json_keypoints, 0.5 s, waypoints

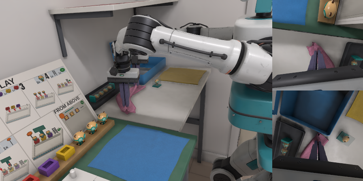R 622 -160 34, 3 9 -100, -96 -27 -5, 4. L 559 72 34, 7 -8 -99, 96 27 4, 4. Base. Camera 110 786 459, 44 -80 -40, -89 -45 -8
{"right": {"points": [619.4, -170.5, 153.5, 634.1, -156.9, 34.6, 610.8, -163.4, 33.4]}, "left": {"points": [550.6, 82.1, 153.6, 570.2, 75.5, 34.8, 547.0, 68.9, 33.8]}, "base": [0.0, 0.0, 0.000]}

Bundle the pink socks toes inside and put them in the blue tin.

{"right": {"points": [609.9, -174.6, 143.2, 626.3, -159.1, 23.7, 588.3, -169.8, 23.6]}, "left": {"points": [541.0, 76.6, 142.7, 563.8, 72.6, 23.1, 523.6, 61.5, 23.1]}}
